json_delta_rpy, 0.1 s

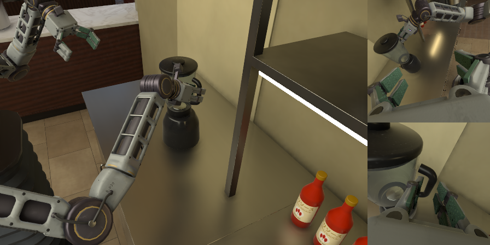R 776 -9 296, 78 38 -50, 44 -90 0, 35. L 444 201 437, 40 -65 -65, -85 -53 1, 112. Camera 368 -751 808, 35 71 -61, 90 -43 0

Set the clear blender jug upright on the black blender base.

{"right": {"position": {"x": -13.0, "y": -8.8, "z": 8.0}}}
